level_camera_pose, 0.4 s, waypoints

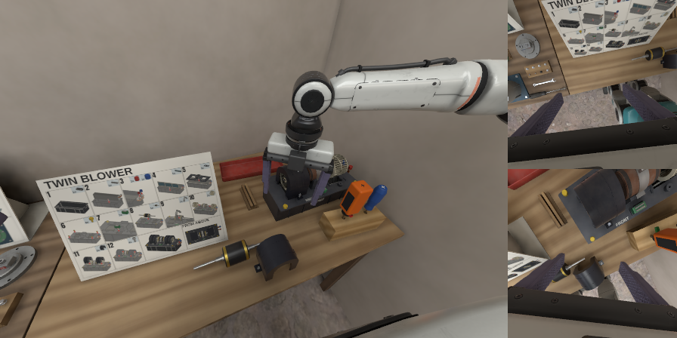R 97 355 297, 0 100 0, 95 0 -31, 117. L -375 174 87, 0 100 0, 97 0 25, 128. Base. Camera 562, 0 67 74, 100 0 0
R524589324500600500595500469117 L406543272500600500597500525128 B500500500

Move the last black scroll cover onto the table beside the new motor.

R529586339500600500573500432117
